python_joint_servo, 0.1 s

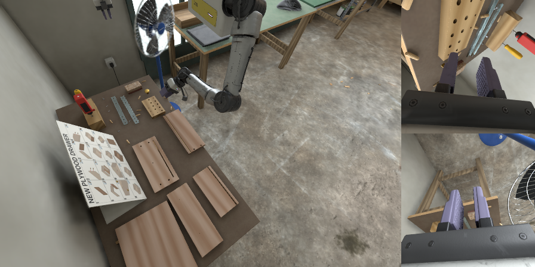R joints 62 83 -77 94 86 -76 -73, 422 -576 1074, -1 0 -100, -99 11 1, 19. L joints 27 28 -90 110 -26 -71 11, 364 31 881, 77 -20 -60, 63 12 77, 31. Torso joints 503. Base. Camera 654 783 1700, -33 -42 -85, -83 55 5
right.servo_j([1.074, 1.453, -1.337, 1.634, 1.496, -1.321, -1.273])
right.gripper.move(0.019)
left.servo_j([0.474, 0.491, -1.579, 1.922, -0.460, -1.246, 0.196])
left.gripper.move(0.031)
torso.move(0.503)
base.move(0.000, 0.000, 0.000)

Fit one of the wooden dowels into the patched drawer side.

left.servo_j([0.469, 0.396, -1.482, 1.881, -0.137, -1.364, 0.146])
